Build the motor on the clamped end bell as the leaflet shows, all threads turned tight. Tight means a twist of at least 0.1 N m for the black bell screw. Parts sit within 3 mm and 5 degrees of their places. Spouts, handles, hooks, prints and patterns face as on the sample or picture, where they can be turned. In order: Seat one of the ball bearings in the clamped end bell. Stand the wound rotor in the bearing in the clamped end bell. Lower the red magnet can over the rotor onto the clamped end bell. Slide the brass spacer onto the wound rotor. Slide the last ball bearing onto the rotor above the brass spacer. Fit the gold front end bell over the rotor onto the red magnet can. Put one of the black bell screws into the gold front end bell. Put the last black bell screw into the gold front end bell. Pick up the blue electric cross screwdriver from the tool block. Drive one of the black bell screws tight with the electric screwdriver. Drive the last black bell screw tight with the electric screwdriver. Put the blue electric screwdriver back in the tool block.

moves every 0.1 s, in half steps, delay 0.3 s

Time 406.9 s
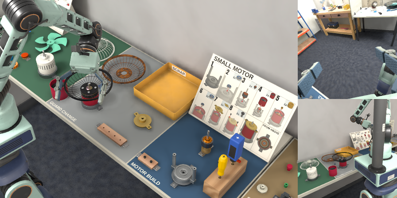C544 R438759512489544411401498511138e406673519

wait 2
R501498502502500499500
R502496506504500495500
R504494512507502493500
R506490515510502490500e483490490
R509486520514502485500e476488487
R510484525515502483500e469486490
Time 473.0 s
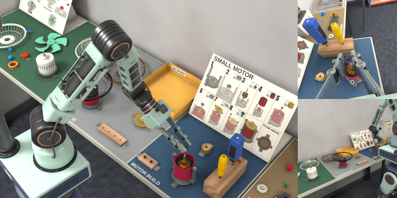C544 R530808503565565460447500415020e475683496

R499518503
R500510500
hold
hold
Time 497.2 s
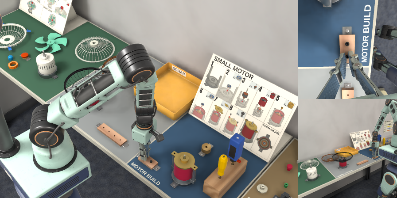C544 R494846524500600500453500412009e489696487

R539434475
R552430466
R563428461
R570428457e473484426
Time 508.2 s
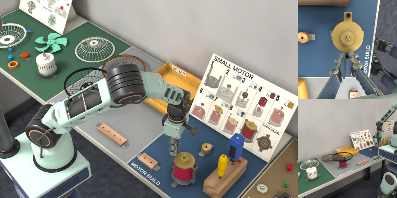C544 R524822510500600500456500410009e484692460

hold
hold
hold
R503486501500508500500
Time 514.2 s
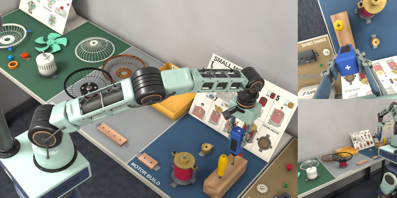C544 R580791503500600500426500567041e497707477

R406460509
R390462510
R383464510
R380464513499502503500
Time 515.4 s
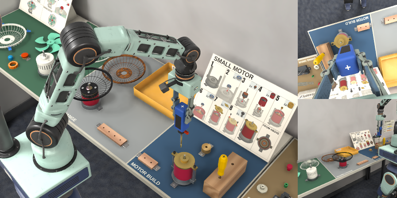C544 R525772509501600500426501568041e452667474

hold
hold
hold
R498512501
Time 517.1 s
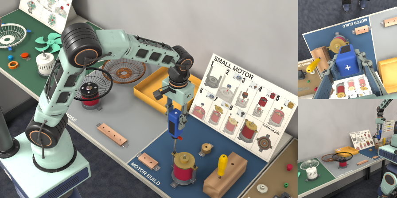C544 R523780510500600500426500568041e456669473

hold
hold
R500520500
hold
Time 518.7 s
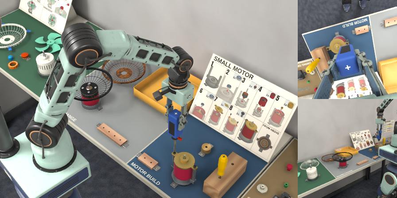C544 R523781510500600500426500567041e456669473

R500518500
hold
hold
R500520500
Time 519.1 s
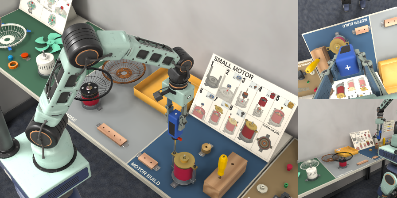C544 R523781510500600500426500567041e457669473

hold
hold
R502514499500494500500
R501506497500486500500
R501502497500488500500
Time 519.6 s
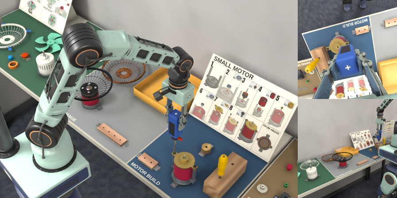C544 R523781510500600500425500566041e457669473

R500498500
R500492500
R500486500
R500474500
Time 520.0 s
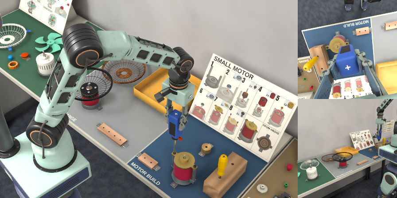C544 R523781510500600500421500561041e456669473

R500462500
R504452495
R509450492
R517460486
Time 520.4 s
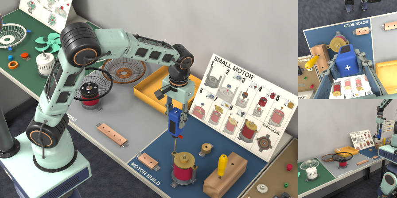C544 R524775509500600500421500561041e454668473

R526476477
R543488463
R555494450
R560502446502500499500
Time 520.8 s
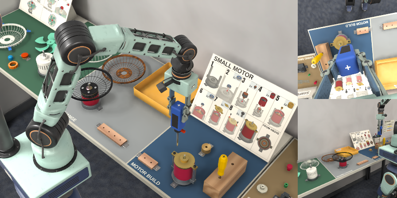C544 R527768506500600500421500561041e452667472

R552510452
R538516467
R522520480
R510526490
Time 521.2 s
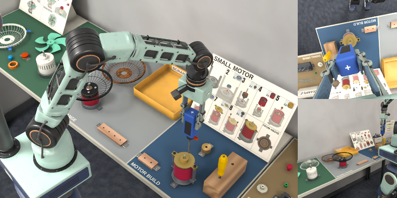C544 R540769494500600500421499561041e460671468

R502528496e513510491
R500518500
hold
hold
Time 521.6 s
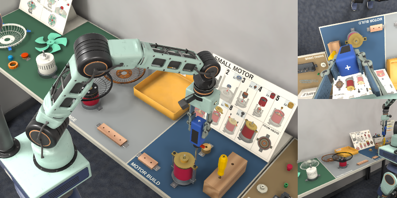C544 R542774493500600500421500561041e464674466

hold
hold
R499510498
R499520498
R499524498
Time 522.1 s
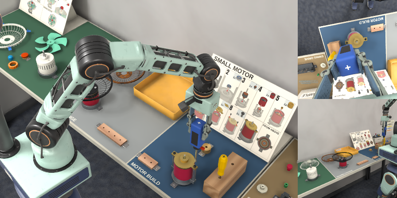C544 R542775493500600500421500561041e464674466

R500518500
R500514500
R500512500
R500516500
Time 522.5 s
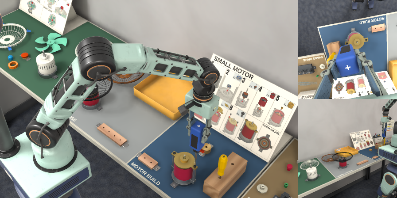C544 R542780492500600500421500561041e466675466

R500520500
R500522500
hold
R502524499
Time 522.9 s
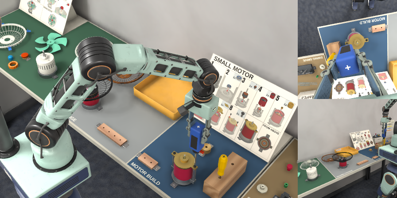C544 R542780492500600500421501561041e466675466

hold
hold
hold
R499524498
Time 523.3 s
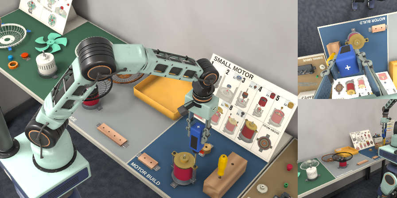C544 R542780492500600500421500561041e466675466

hold
hold
hold
hold
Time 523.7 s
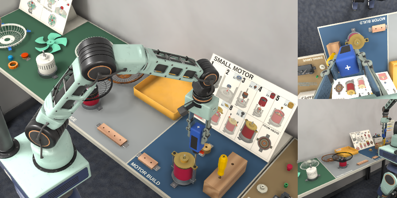C544 R542780492500600500421501561041e466675466

hold
R500518500
hold
hold
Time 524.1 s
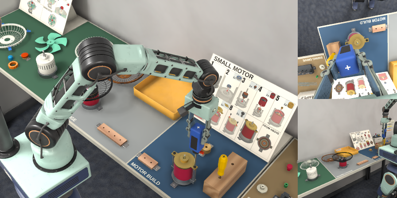C544 R542781492500600500421501561041e466675466

hold
R499520498
hold
hold
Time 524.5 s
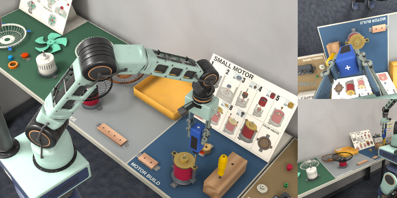C544 R542781492500600499420501561041e466675466

hold
R500520500
hold
hold
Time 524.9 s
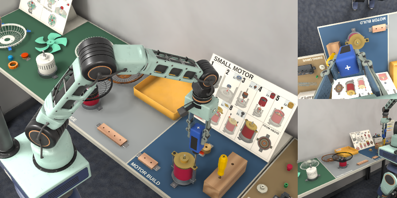C544 R542781492500600500421501561041e466675466

hold
R499520498
hold
hold
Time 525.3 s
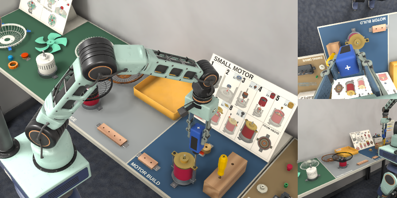C544 R542781492500600499420501561041e467676466

hold
R499512498501498502500
R501506497501490502500
R499502498501490502500
R500496500
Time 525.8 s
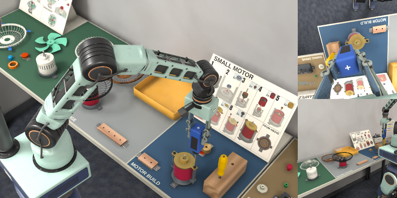C544 R542781492500600500418501558041e467676466

R498492501500498500500
R498486501
R500474500
R503462501
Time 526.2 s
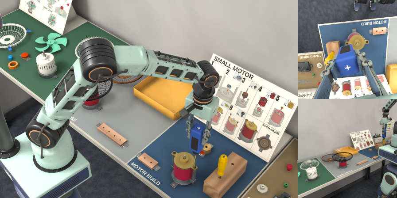C544 R542781492500600500416500554041e466675465

R506454505500504500500
R514454510500508500500
R534464518500510500500
R556482522500510500500
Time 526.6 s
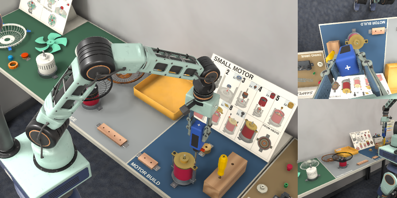C544 R542775492500600500416500554041e464674466

R583504525500512500500
R599524527500512500500
R604536528499508498500
R600542525501506497500
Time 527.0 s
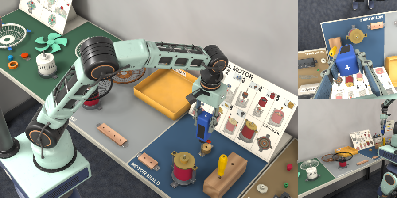C544 R551769496499600500420499560041e474680469

R582540521501506497500
R562538513
R537536508499502496500
R517534503
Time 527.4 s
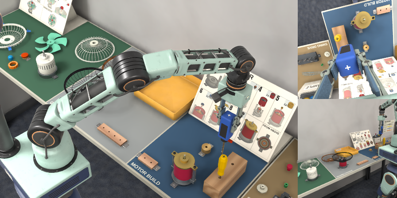C544 R573777502498600500424499565041e492699476

R504520499
hold
hold
hold
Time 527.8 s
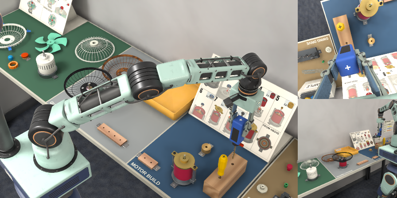C544 R580785503500600500425500567041e496705478

hold
hold
R501510502
R501524502e507512493
R500530500
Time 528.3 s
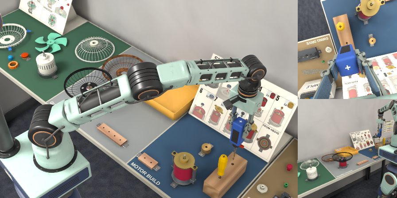C544 R580785503500600500425500567041e496705478

R500524500
R500520500
R500524500
R500536500
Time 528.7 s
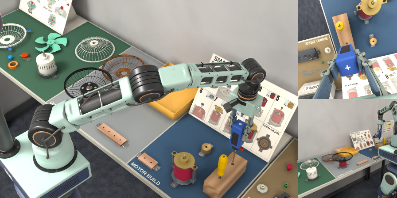C544 R580790503500600500425500567041e497708477

R500546500
R500546500
R500540500
R500530500
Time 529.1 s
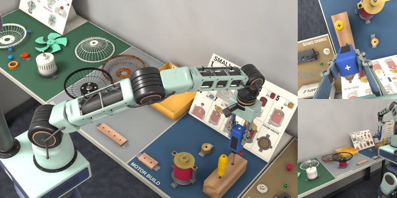C544 R580797503500600500425500567041e499710476

R500522500
hold
R498502501
hold
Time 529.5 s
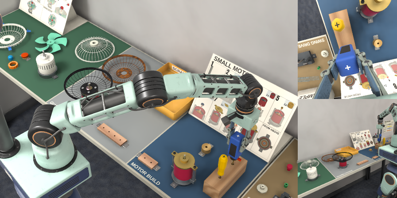C544 R580806503500600500425500567041e500713476

hold
R500498500500500500524
hold
hold
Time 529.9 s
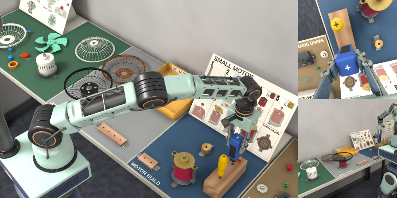C544 R580807503500600500425500567041e500713476

hold
hold
hold
R500484500501500502503
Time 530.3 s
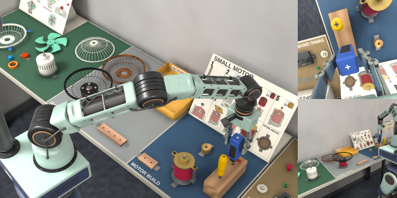C544 R580806503500600500425500567065e500713476

R500462500501500502511
R500436500
R497420499499500498511
R483420497
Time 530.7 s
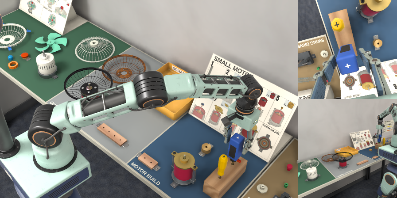C544 R580801503499600500425499567076e500712476

R465432495500500500506
R444444490
R431458485
R438470487e454444476
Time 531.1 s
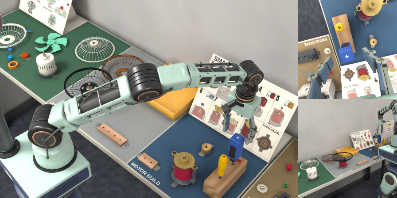C544 R575785502501600500425500566088e494702476

R455480492e470466482
R479492498
R493498500499500503503
hold
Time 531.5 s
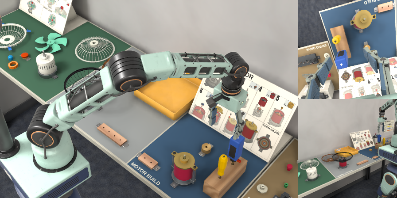C544 R563779500501600500425501566088e484689471

hold
hold
hold
hold
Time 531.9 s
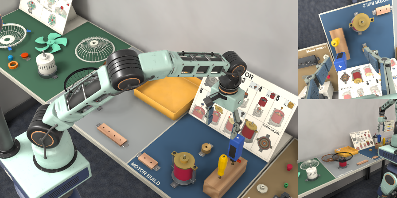C544 R563779500500600500425500566091e483689471

hold
hold
hold
hold
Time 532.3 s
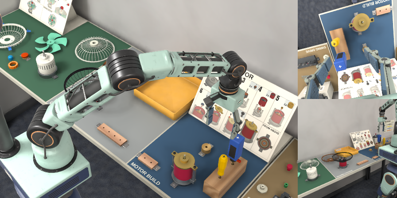C544 R563779500500600500425500566091e483689471

hold
hold
hold
hold
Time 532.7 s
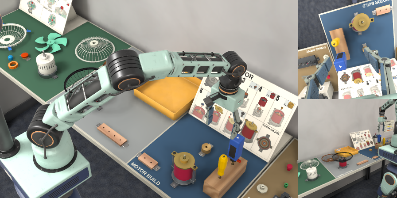C544 R563779500500600500425500566091e483689471

done
